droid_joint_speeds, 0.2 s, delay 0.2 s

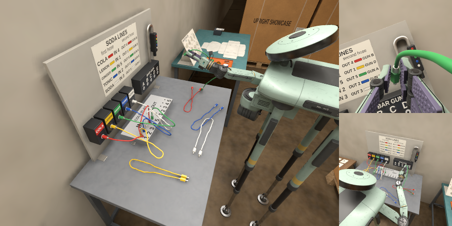R joints 99 88 -70 140 1 -35 -65, 712 -126 398, 94 11 34, 23 -91 -36, 15. Torso joints 618. Base. Camera 170 938 915, 41 -62 -66, -84 -55 -1

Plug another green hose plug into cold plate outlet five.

[-0.30, 0.25, -0.46, 0.02, -0.03, -0.27, -0.23, 1.00, 0.000, 0.000, 0.000, 0.00]
